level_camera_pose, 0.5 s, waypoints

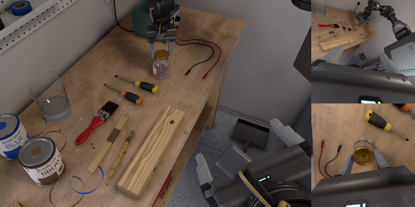R 7 669 877, 0 100 0, -99 0 -15, 60. L 116 338 217, -4 44 90, 89 -39 23, 110. Camera 788, -2 74 67, 100 2 0
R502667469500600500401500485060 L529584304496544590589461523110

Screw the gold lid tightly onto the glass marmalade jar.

R502670469500600500401500485050 L529585304
